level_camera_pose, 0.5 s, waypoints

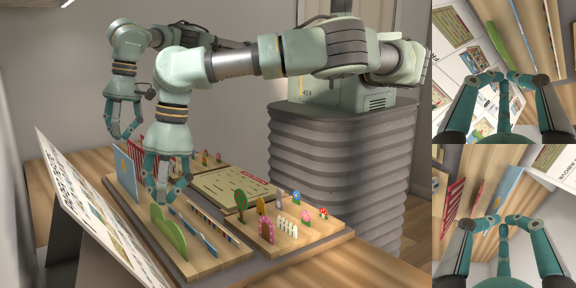R -256 217 852, -18 98 -10, -85 -20 -49, 8, tips 0 -15 145, 10 5 144, -10 5 144. L -115 284 609, -18 98 -10, 84 20 51, 5, tips 0 14 144, 8 -4 143, -8 -4 143. Base. Camera 408, -1 28 96, 100 4 0
R436554463482598490415480451008t500500500i500500500m500500500 L471571402482598490584520551005t500500500i500500500m500500500 B500500500

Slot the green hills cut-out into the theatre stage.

R436567463482598489415479451019t500498501i505504502m495504502 L471585402482598490584521549019t500504503i508495504m492495504
